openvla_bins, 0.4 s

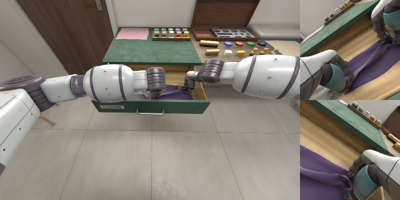R 248 -73 723, 0 63 78, 2 -78 63, 34, tips 21 31 153, 30 85 154, 6 86 154. L 44 -26 678, 0 63 77, -2 77 -63, 0, tips 22 -66 147, 33 -72 154, 6 -69 151. Base. Camera 1224, 0 -62 -79

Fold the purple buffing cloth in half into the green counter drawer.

128 129 129 128 128 128 80 128 128 128 128 128 128 128 128 128 128 128 128 128 128 128 0 128 128 128 128 128 128 128 128 128 128 128 128
